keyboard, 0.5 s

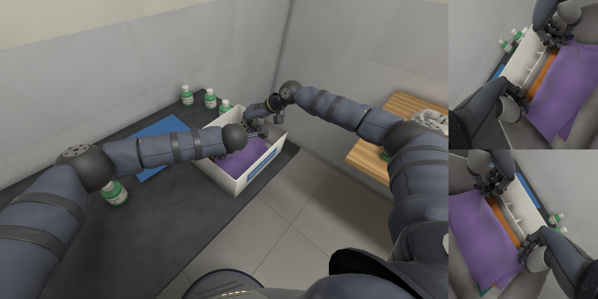R 110 520 537, 3 100 8, -95 0 30, 0, tips 16 42 122, 21 56 124, 4 56 125, -13 53 122, -27 55 109. L -16 520 406, -8 100 -3, 35 0 -93, 0, tips 16 -41 123, 21 -55 125, 4 -55 124, -12 -51 122, -27 -53 109. Base. Head -15 50. Camera 606, 0 77 64, 100 0 0

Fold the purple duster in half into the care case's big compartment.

R> a2 r2 w2 thumb 0 -8 3 index 0 4 1 middle 0 4 1 ring 0 5 0 little -1 5 0 L> a2 r1 w2 thumb -1 7 2 index 0 -5 1 middle 0 -3 0 ring 0 -4 0 little -1 -4 0
